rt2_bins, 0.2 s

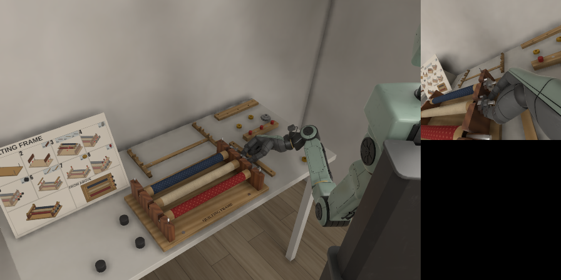R 507 297 889, -62 67 -41, 78 60 -18, 8, tips 19 39 148, 21 77 150, 9 54 76, -14 52 67. Base. Camera -602 395 1871, 77 4 -63, 8 -100 4

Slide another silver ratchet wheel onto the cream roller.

0 128 128 128 128 128 128 255 128 124 129 128 132 128 128 128 128 128 128 128 128 128 128
